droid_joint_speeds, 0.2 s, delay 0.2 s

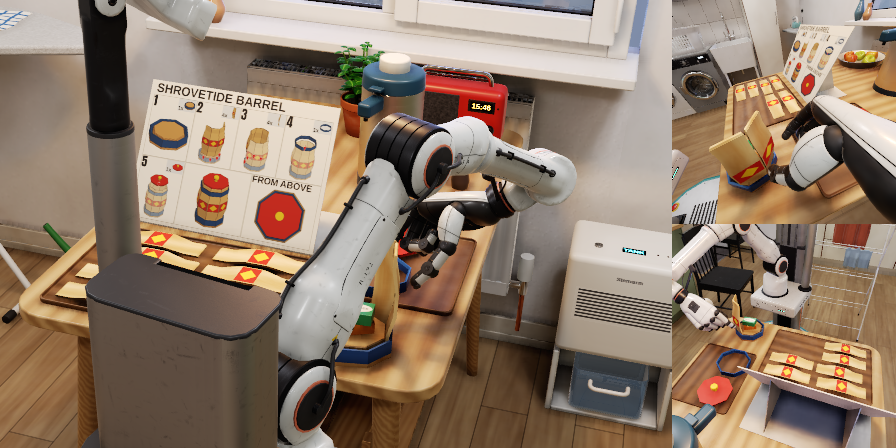R joints 17 37 81 3 117 -114, 553 14 870, -60 29 -75, 46 89 -2, 36, tips 22 28 177, 21 107 178, 9 64 89, -14 60 80, -31 59 72. Torso joints 361. Base. Camera -910 -501 1772, 81 36 -47, 42 -91 4

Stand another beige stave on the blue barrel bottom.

[-0.21, -0.27, 0.01, -0.31, -0.88, 1.05, 0.72, -0.006, 0.001, 0.000, 0.000, 0.000, 0.000, 0.000, -0.003, 0.029, 0.000, -0.010, 0.031, 0.003, -0.004, 0.011, 0.000, 0.000, 0.000, 0.00]
